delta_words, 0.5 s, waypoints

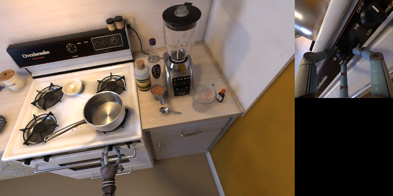R -303 844 247, -12 0 99, 3 100 0, 52, tips 0 -34 147, 29 17 146, -29 17 146. Camera 1685, -9 82 57, 99 11 0

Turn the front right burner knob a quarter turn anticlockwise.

R right 4 near 27 tipaway 0 open 29t500483500i515508500m485508500
